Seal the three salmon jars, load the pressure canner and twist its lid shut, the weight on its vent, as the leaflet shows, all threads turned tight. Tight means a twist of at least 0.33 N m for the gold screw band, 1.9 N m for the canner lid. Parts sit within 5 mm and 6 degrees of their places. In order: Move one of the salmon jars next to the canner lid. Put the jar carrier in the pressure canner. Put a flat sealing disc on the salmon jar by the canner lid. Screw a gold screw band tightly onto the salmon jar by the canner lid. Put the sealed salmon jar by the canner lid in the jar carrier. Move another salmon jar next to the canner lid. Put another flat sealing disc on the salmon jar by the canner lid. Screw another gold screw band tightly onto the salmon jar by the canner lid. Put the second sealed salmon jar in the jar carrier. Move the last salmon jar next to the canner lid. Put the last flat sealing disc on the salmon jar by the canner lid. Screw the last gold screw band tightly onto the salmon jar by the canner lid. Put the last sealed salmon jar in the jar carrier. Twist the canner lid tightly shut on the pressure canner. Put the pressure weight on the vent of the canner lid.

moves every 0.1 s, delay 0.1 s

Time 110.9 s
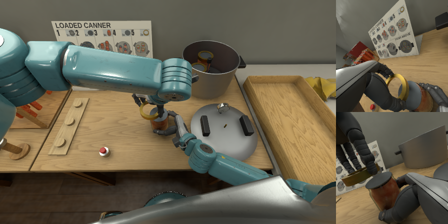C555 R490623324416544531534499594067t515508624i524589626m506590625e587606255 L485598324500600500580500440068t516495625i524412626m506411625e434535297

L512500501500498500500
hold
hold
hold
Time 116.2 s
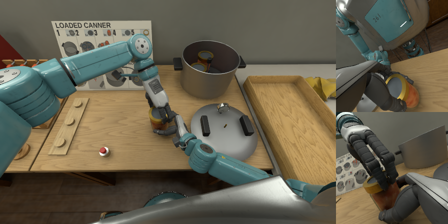C555 R490623324416544531534499594067t515508624i524589626m506590625e588606255 L490605324500600500437500578069t516496624i523412625m506411625e429550296

L500501500500499500500t501501500i500498500m500498500
Lt500501500i500498500m500498500
L500500500500499500500t500502500i500497500m500497500
L500500500500493500500t499507500i500493500m500493500
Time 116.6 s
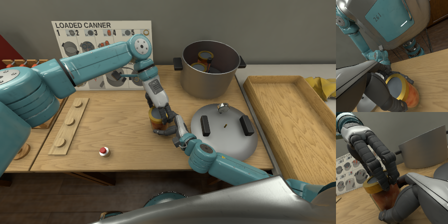C555 R490623324416544531534499594067t515508624i524589626m506590625e588606255 L490605324500600500436500577074t517498624i523409625m506409625e429550295

L500500500500480500500i500494500m500495500e479498496
L500500501500466500500t499504500
L499500501500454500500t499500500
L500500500500449500500e455492486
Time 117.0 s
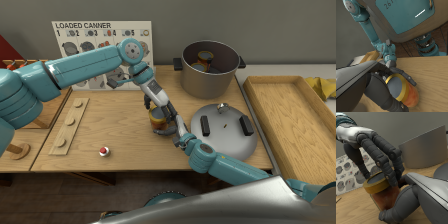C555 R490623324416544531534499594067t515508624i524589626m506590625e588606255 L490606325499600501413499549086t516504624i523403625m506404625e421550294

L500499499500452499500e464479489
L500499500500456499500
L500500500500460499500
L500500499499463499500e491483496
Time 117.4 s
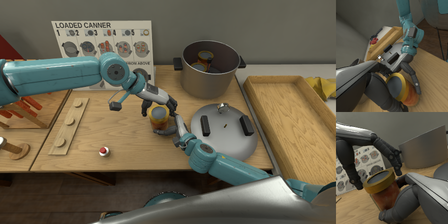C555 R490623324416544531534499594067t515508624i524589626m506590625e588606255 L489606325499600501401499483085t515503624i523403625m506404625e406543289

L500500499499464499500e495495497
L500500500500463500500
L501500501500460500500
L501499501500456500500
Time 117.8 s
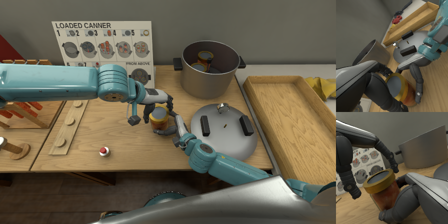C555 R490623324416544531534499594067t515508624i524589626m506590625e588606255 L489606324499600499424499435085t515503624i523403625m506404625e403540288

L501499501501451499500
L500499501501446500500
L500500501501444500500e542514515
L501500501500443500500
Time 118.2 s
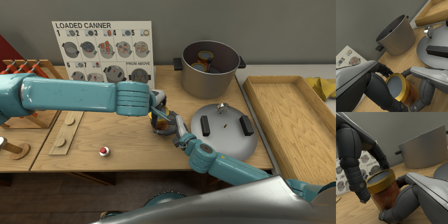C555 R490623324416544531534499594067t515508624i524589626m506590625e588606255 L490606324500600499487499401085t515503624i523403625m506404625e411547291

L500500501500443501500e551513511
L500500500500444501500e551504508
L500500499500451501500e543498505
L500500499500462501500
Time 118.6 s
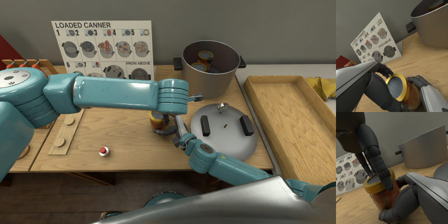C555 R490623324416544531534499594067t515508624i524589626m506590625e588606255 L490605325501600500563500422085t515503624i523403625m506404625e431551296

L500500500500478501500
L500501500499492500500
hold
L500500500500500500500
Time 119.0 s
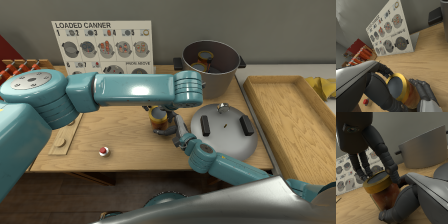C555 R490623324416544531534499594067t515508624i524589626m506590625e588606255 L490605324500600500582500442085t515503624i523403625m506404625e440552296

hold
hold
Lt500495500i500505500m500505500
L500500500500501500500t500489500i500511500m500511500
Lt500496500i500502500m500502500
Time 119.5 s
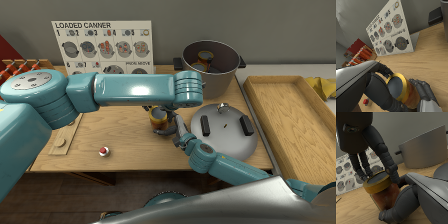C555 R490623324416544531534499594067t515508624i524589626m506590625e588606255 L490605324500600500582500442080t515501624i523406625m506406625e440552296

L500500500500501500500t500486501i500507501m500507500
L500500500500501500500t501474499i499512501m500511499
L500500501500503500500t502467497i499517500m500516498
L499501501500513500500t502468496e490492501
